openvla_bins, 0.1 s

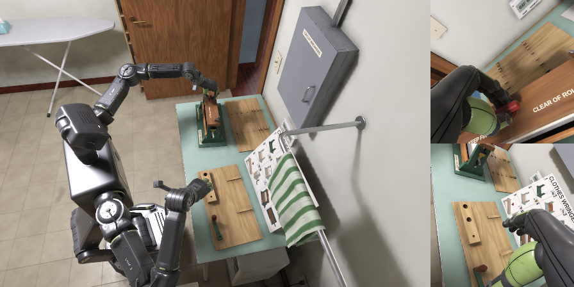R -76 208 981, -2 58 82, 50 -70 51, 96, tips 15 -12 123, 21 106 124, 4 106 125, -13 107 122, -28 104 102. L -24 -251 1387, -1 56 83, -99 13 -9, 7, tips 14 -36 125, 24 -57 126, 6 -59 125, -10 -43 56, -22 -42 51. Base. Camera 1212, 3 -58 -81

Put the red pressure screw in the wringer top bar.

128 128 128 128 128 128 255 128 128 128 128 128 128 128 128 128 128 128 128 128 128 128 128 128 128 128 128 128 23 128 132 129 128 125 128 128 126 128 128 128 128 128 128 128 128 128 128
